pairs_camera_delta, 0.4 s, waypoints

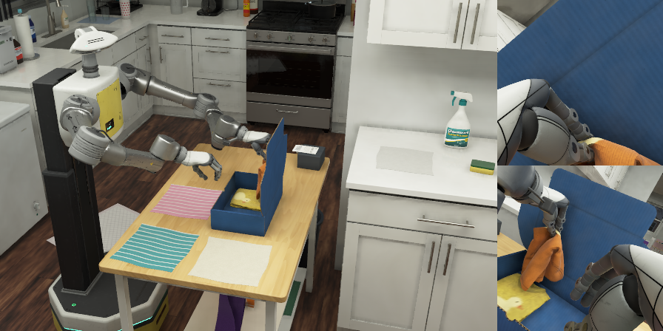R -149 38 2230, 31 71 63, 95 -25 -18, 27, tips 15 29 134, 25 72 135, 7 73 135, -11 73 131. L 94 -25 2332, 50 82 27, -83 36 43, 0, tips 17 -40 136, 26 -56 136, 7 -58 138, -11 -51 132. Base. Camera 1245, 0 -89 -45

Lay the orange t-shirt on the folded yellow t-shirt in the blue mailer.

R: position x=+105 y=+31 z=+52 rotation rx=+23.2 ry=+12.0 rz=+6.6 grip=-1 thumb thumb_x=+0 thumb_y=+0 thumb_z=+0 middle middle_x=+0 middle_y=-1 middle_z=+0 ring ring_x=+0 ring_y=-1 ring_z=+0 | L: position x=+0 y=+0 z=+0 thumb thumb_x=+2 thumb_y=-18 thumb_z=-6 index index_x=-2 index_y=+9 index_z=-3 middle middle_x=-1 middle_y=+8 middle_z=-4 ring ring_x=+0 ring_y=+0 ring_z=+0 | base forward=+0 left=+0 turn_left=+0.0
